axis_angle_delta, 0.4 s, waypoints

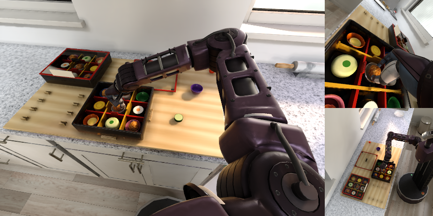R 528 -81 969, 0 -1 -100, 88 48 0, 15, tips 13 20 104, 13 58 105, 6 38 54, -8 36 48, -18 35 44. Base. Camera 116 -42 1420, 53 -32 -79, -52 -85 0

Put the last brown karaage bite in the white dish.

position: 0.0 0.1 -0.5; rotation: 0.03 -0.99 -0.11 0.1; gripper: 0.0; thumb: 0.0 0.6 -0.1; index: 0.0 -0.6 -0.1; middle: 0.0 0.0 0.0; ring: 0.0 0.0 0.0; little: 0.0 0.0 0.0
base: 0.0 0.0 0.0
